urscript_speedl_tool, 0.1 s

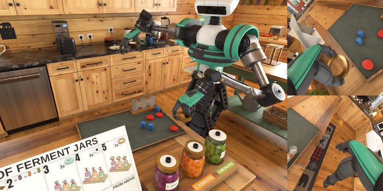R -70 276 1127, 0 100 1, -89 1 -46, 96, tips 15 -12 123, 21 106 124, 4 106 125, -13 107 122, -28 104 102. L 193 475 728, -1 100 1, 95 1 32, 66, tips 15 -6 124, 24 -88 125, 6 -87 125, -10 -42 57, -22 -42 51. Base. Camera 1547, 0 46 89, 100 -1 0

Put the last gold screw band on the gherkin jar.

speedl(in_tool([0.000, 0.000, 0.000, 0.00, 0.00, 0.00]), a=5) # right
rq_move(0) # right
set_thumb([0.000, 0.000, 0.000]) # right
set_index([0.000, 0.000, 0.000]) # right
set_middle([0.000, 0.000, 0.000]) # right
set_ring([0.000, 0.000, 0.000]) # right
set_little([0.000, 0.000, 0.000]) # right
speedl(in_tool([-0.193, 0.041, -0.110, 0.00, -0.06, -0.73]), a=5) # left
rq_move(118) # left
set_thumb([0.000, 0.000, 0.000]) # left
set_index([0.000, 0.000, 0.000]) # left
set_middle([0.000, 0.000, 0.000]) # left
set_ring([0.000, 0.000, 0.000]) # left
set_little([0.000, 0.000, 0.000]) # left
set_base([0.000, 0.000, 0.00])
